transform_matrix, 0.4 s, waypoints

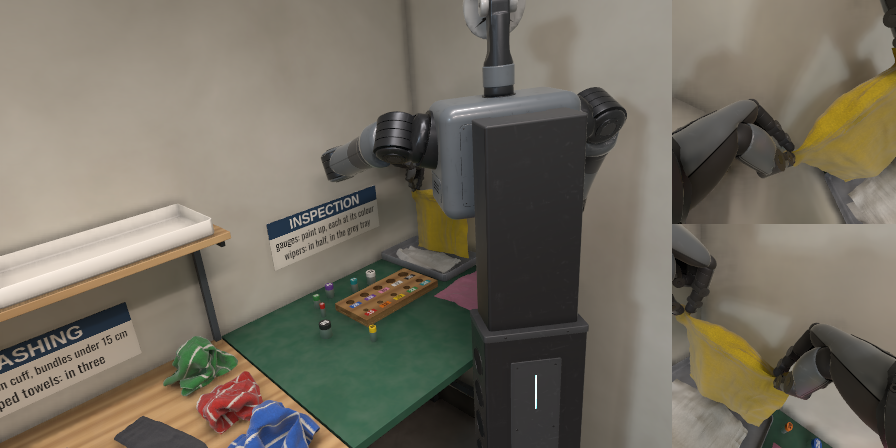R 563 -25 249, 24 6 -97, 71 -69 14, 0, tips 15 33 124, 23 46 124, 6 45 63, -14 43 56. L 718 93 250, 19 -2 -98, -60 79 -14, 0, tips 17 -33 123, 24 -48 124, 6 -45 63, -14 -43 57. Base. Camera -1007 341 770, 94 4 -34, -1 -99 -13
right matrix: 0.655 0.715 0.244 0.563 0.726 -0.685 0.057 -0.025 0.208 0.139 -0.968 0.249; gripper: 0.000; thumb: 0.015 0.033 0.124; index: 0.023 0.046 0.124; middle: 0.006 0.045 0.063; ring: -0.014 0.043 0.056
left matrix: -0.774 -0.603 0.194 0.718 -0.618 0.786 -0.024 0.093 -0.138 -0.138 -0.981 0.250; gripper: 0.000; thumb: 0.017 -0.033 0.123; index: 0.024 -0.048 0.124; middle: 0.006 -0.045 0.063; ring: -0.014 -0.043 0.057
base: 0.000 0.000 0.000

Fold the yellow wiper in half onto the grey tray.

right matrix: 0.654 0.717 0.244 0.554 0.728 -0.683 0.056 -0.011 0.207 0.141 -0.968 0.223; thumb: 0.017 0.042 0.122; index: 0.022 0.038 0.120; ring: -0.013 0.042 0.057
left matrix: -0.765 -0.615 0.193 0.710 -0.631 0.775 -0.031 0.107 -0.131 -0.145 -0.981 0.222; thumb: 0.017 -0.039 0.121; index: 0.023 -0.042 0.121; ring: -0.013 -0.043 0.056
